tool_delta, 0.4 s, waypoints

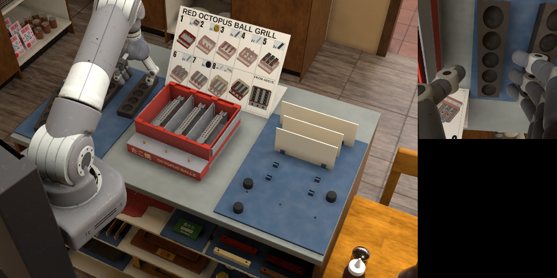R -261 1195 1460, -1 100 -1, -92 -1 38, 68, tips 0 -47 176, 30 45 178, 0 45 178, -30 45 178. Base. Camera 2146, -1 72 70, 100 1 0

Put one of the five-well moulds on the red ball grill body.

R495509547501499499501t500499500i500500500m500500500r500500500 B500500500
